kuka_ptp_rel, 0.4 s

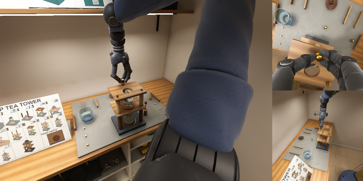R joints 5 132 -12 118 -65 32 -131, 493 -649 1132, -2 -3 -100, -34 -94 4, 10, tips 0 -16 175, 15 16 177, -15 16 177. Torso joints 645. Base. Head -62 32. Camera 95 -88 1483, 40 -75 -53, -88 -47 0

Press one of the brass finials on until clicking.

PTP_REL {A1 -0.35, A2 -0.46, A3 -0.05, A4 0.32, A5 0.30, A6 -0.73, A7 0.43}
GRIP(0.0)
